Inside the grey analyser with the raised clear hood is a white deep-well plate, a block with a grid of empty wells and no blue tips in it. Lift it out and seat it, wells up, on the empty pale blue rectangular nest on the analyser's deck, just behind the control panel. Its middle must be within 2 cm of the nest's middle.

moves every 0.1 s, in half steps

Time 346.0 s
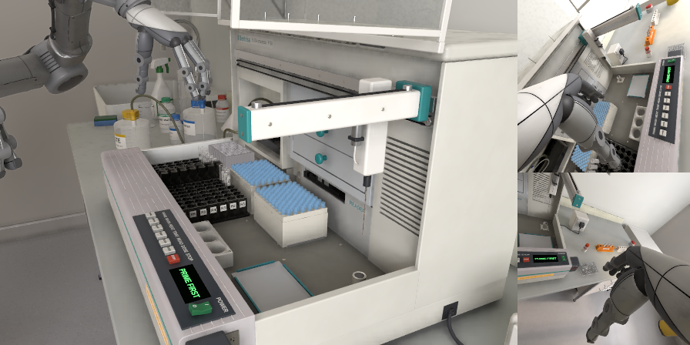C521 R426531353500600500594500465104t509490633i525612635m507613635r489613631e382481277 L459536451500600500406500535104t509510633i525388635m506387635r489387631e383532515

R497498499 L497498499
hold
R497500499e504500501 Le500498500
Re506496500 L496498499e498496501
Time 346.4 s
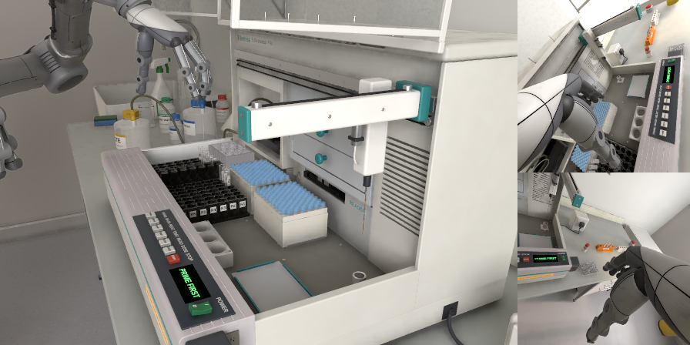C521 R427531353500600500594500465104t509490633i525612635m507613635r489613631e382480277 L459536451500600500406500535104t509510633i525388635m506387635r489387631e383532515

Re506492500 Le496496501
R495500498e508488499 Le496494501
Re511486500 Le496492501
Re511484500 L497500497e494490502
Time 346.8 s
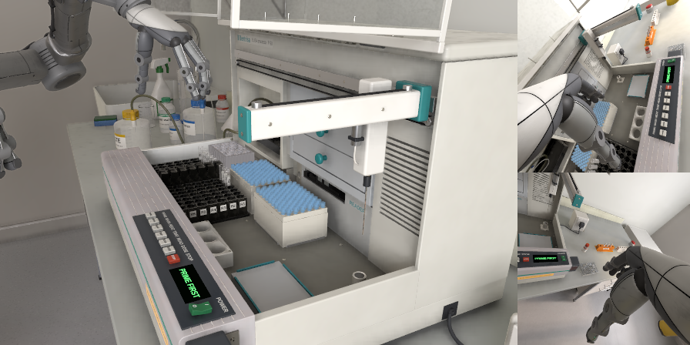C521 R426531353500600500594500465104t509490633i525612635m507613635r489613631e384477277 L459536451500600500406500535104t509510633i525388635m506387635r489387631e382531515

Re511484502 Le492488503
Re513482502 Le492488503
Re513480502 Le492486501
Re513482502 L496498499e490486501
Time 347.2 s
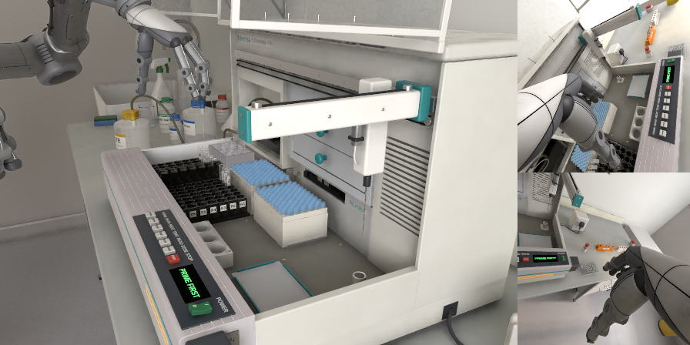C521 R426532353500600500594500465104t509490633i525612635m507613635r489613631e386473277 L459536451500600500406500535104t509510633i525388635m506387635r489387631e381528515

Re513482502 Le490486501
Re511482502 Le492484501
R497498499e511484502 Le492484501
Re510486503 L497498499e494486500
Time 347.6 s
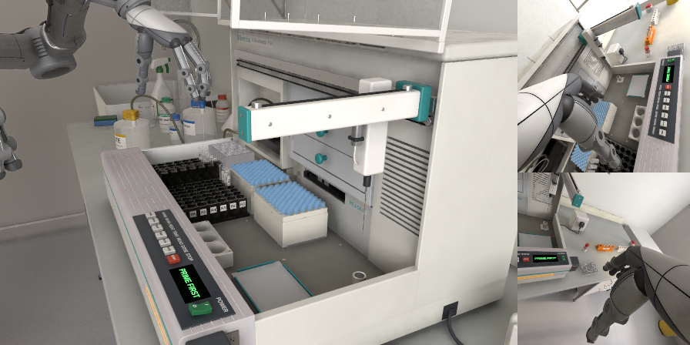C521 R426531353500600500594500465104t509490633i525612635m507613635r489613631e388469277 L459536451500600500406500535104t509510633i525388635m506387635r489387631e378525516

Re510488503 Le494488500
Re508490504 Le496490499
Re505492502 L496496499e496490499
R496496499e505496502 Le497492499
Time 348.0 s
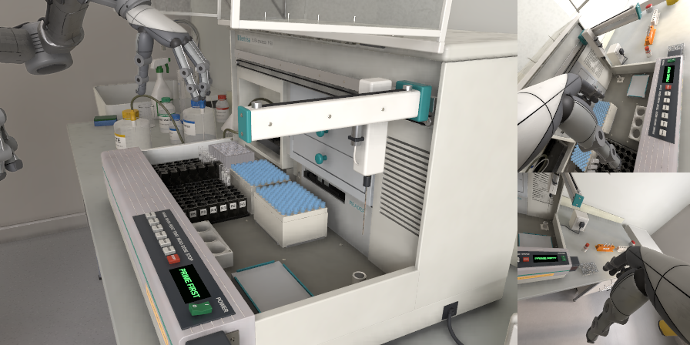C521 R426532353500600500594500465104t509490633i525612635m507613635r489613631e389466277 L459536451500600500406500535104t509510633i525388635m506387635r489387631e377523516

Re503496503
hold
hold
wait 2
R497498497 Li499500500m500507500r500502500
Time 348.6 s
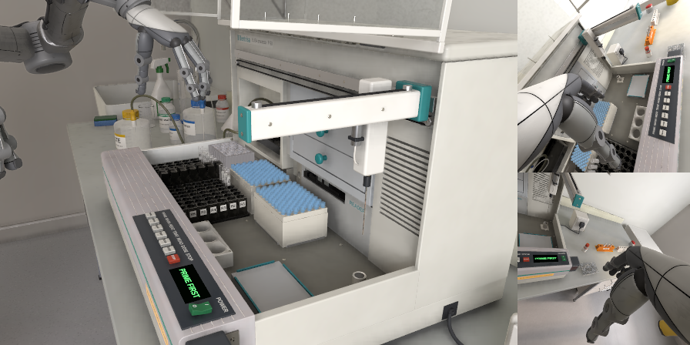C521 R426531353500600500594500465104t509490633i525612635m507613635r489613631e390465278 L459536451500600500406500535104t509510633i525388635m506387635r489387631e376522516

Li496500500m499528494r499521500
Li493500500m499553474r499555485
Li493500500m500554451r500562458
Lm501531459r501541444
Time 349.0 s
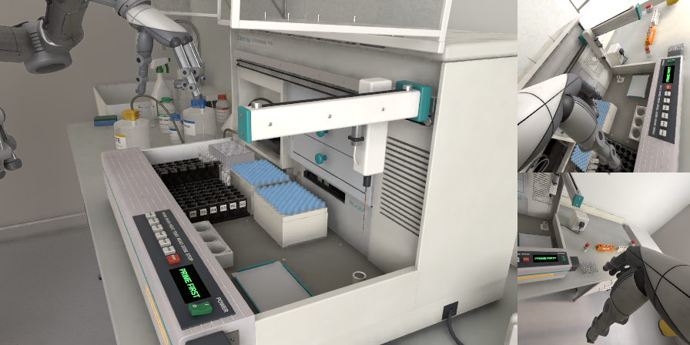C521 R426531353500600500594500465104t509490633i525612635m507613635r489613631e390465277 L459536451500600500406500535078t509510633i518388635m505443607r488443613e376522516

Lr502514459
Lm501502492
Lm500501494r501500495
hold
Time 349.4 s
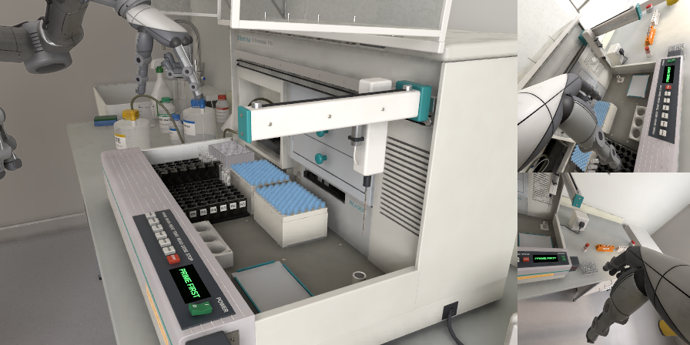C521 R426531353500600500594500465104t509490633i525612635m507613635r489613631e390465277 L459536451500600500406500535074t509510633i516388634m507453582r490457572e376522516

hold
hold
L500504513500496500500t501495501i500508502
L504514530500492500500t502491501i500512502
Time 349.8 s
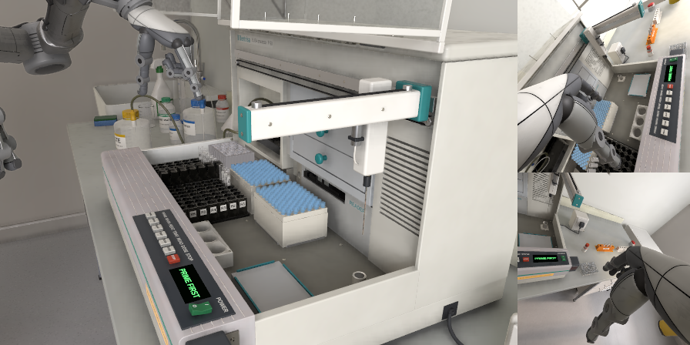C521 R426531353500600500594500465104t509490633i525612635m507613635r489613631e390465277 L459537453500600500406500533068t509507634i516393635m506453580r490457572e376523516

L509524550500486500500t502489501i500513501
L513532566502482499500t502490500i500511500
L515540579502478499500t502491500i500508500
L518544587500476500500t501492500i499503500
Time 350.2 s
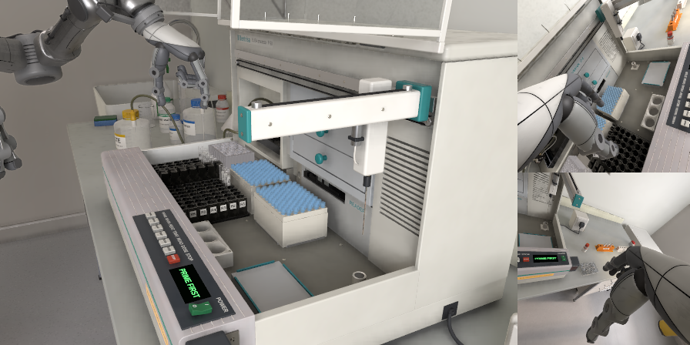C521 R426531353500600500594500465104t509490633i525612635m507613635r489613631e390465277 L463545469500600500402500519048t511494634i517407636m506453580r490457572e370529516

L519544589502474499500t501497500i500502500
L519544591502474499500t500501500i500498500
L519546591502474499500t500491500i501510500m500500499r500500499
L519546591502474499500t500501500i500499500m501500500r499500500
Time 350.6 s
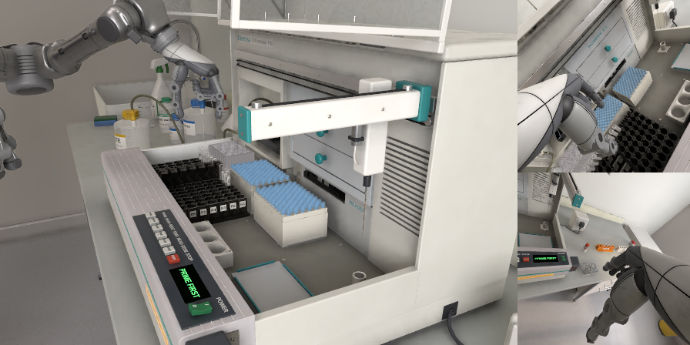C521 R426531353500600500594500465104t509490633i525612635m507613635r489613631e390465277 L468555489499600499400499500039t512488634i517412636m506453580r490457571e365535516

L519546591502474499500t500499500i500501500m501500500
L520546593502474499500i500497499m500500501
L519544591503474497500m499500500
L519544591503472497500
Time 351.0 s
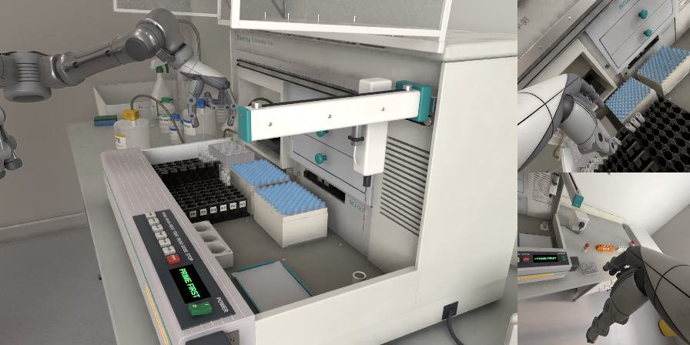C521 R426531353500600500594500465104t509490633i525612635m507613635r489613631e390465277 L473566509500600499402500480042t512490634i517409635m507453580r489457572e363539515

L519544589502472499500
L518544587502472499500
L517542583502474499500
L515540578502480499500
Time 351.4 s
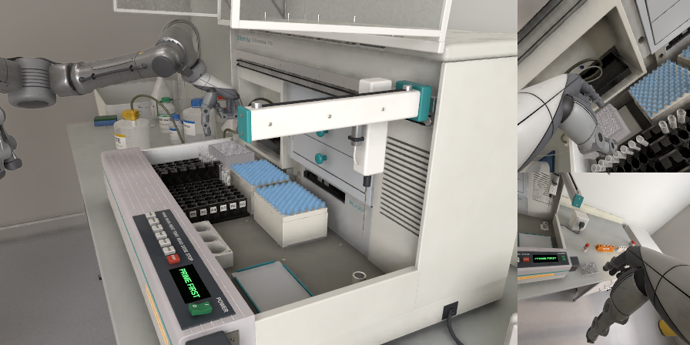C521 R426531353500600500594500465104t509490633i525612635m507613635r489613631e390465277 L478576528499600499408499462042t512490634i517409635m506453580r489457572e367542513

L511538573504486499500
L508536565503492497500
L505528549501494497500
L502518531502496499500
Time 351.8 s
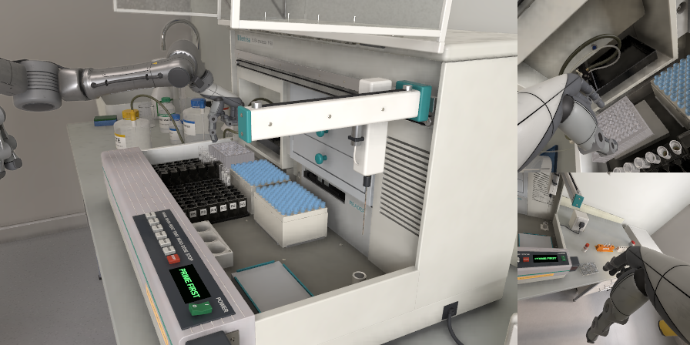C521 R426531353500600500594500465104t509490633i525612635m507613635r489613631e389465277 L480584541499600499410499456042t512490634i517409635m506453580r489457572e371544511

L501506515
L499498503501498497500
hold
hold
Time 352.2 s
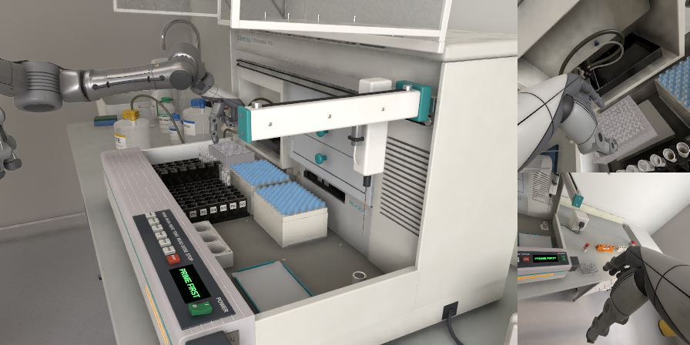C521 R426531353500600500594500465104t509490633i525612635m507613635r489613631e389465277 L480585542500600500411500455042t512490634i517409635m506453580r489457572e371544511

hold
hold
L496494499
L495494498
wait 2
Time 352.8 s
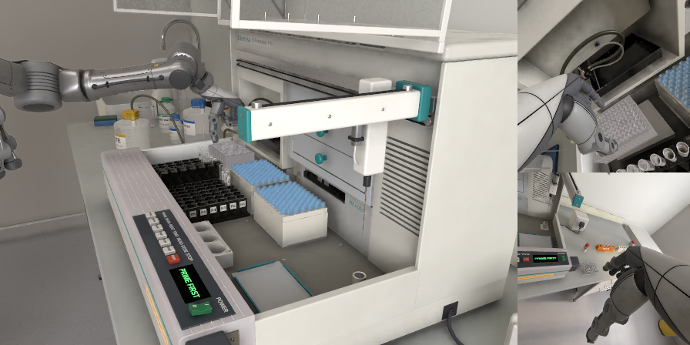C521 R426531353500600500594500465104t509490633i525612635m507613635r489613631e389465277 L480584542500600500411500455042t512490634i517409635m506453580r489457572e371544511

L497496499
hold
L497500499t499505499i499495500
L497504499501500502500t499508499i500492500
L497508499
L497508499i500497500
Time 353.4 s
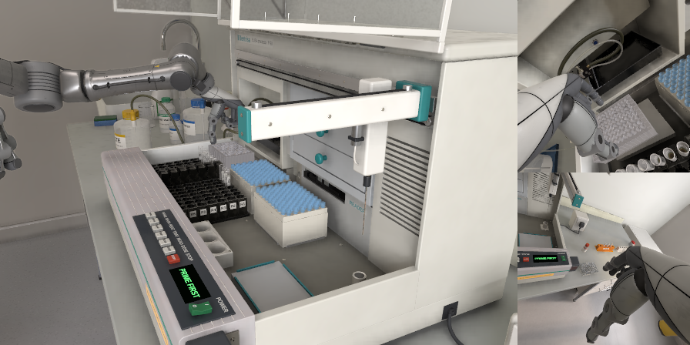C521 R426531353500600500594500465104t509490633i525612635m507613635r489613631e389465277 L480586542499600500411499455053t511496633i516402635m506453580r489457572e371544510

L497510499
L497512499
L497514497
L497512497
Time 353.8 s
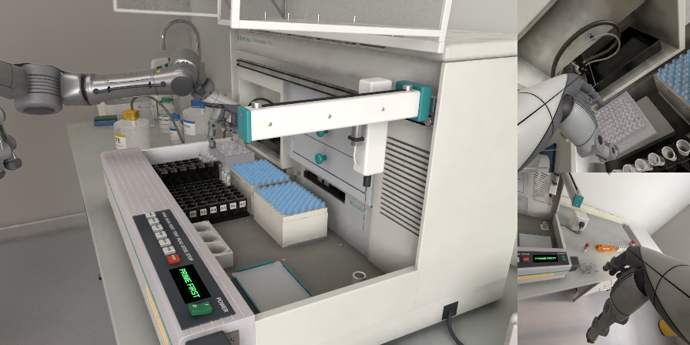C521 R426531353500600500594500465104t509490633i525612635m507613635r489613631e389465277 L480589542499600500411499455054t511497633i516401635m506453580r489457572e371546510

L495508498
L493502498
L490498497
L490498495
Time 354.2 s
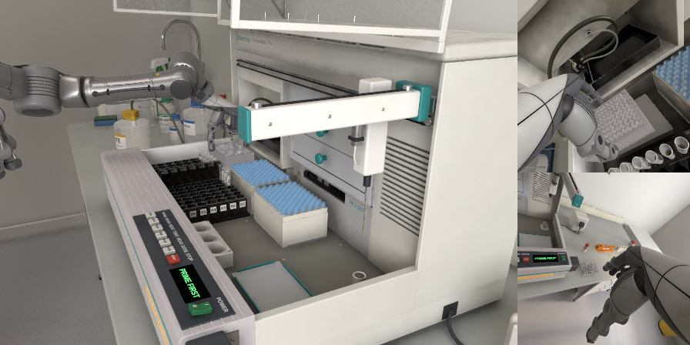C521 R426531353500600500594500465104t509490633i525612635m507613635r489613631e389465277 L479590542499600500411500455055t511497633i516400635m506453580r489457572e370547510

L492498496
hold
Li500501501
hold
Li500502501
L497498497t499503500i500499500
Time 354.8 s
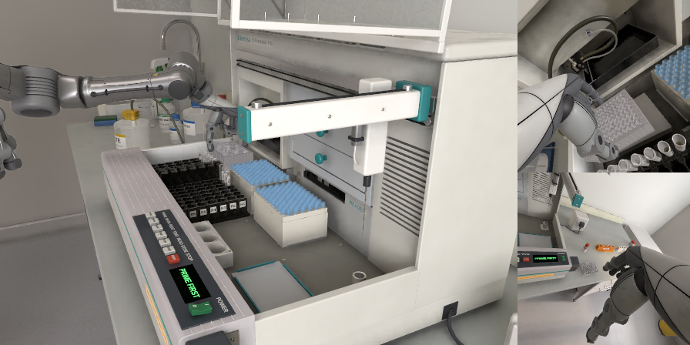C521 R426531353500600500594500465104t509490633i525612635m507613635r489613631e389465277 L479590542500600500411500455055t511497633i516400636m506453580r489457572e370547510

L499498496499500498500i501498500
L500502494
L499508496
L497512499
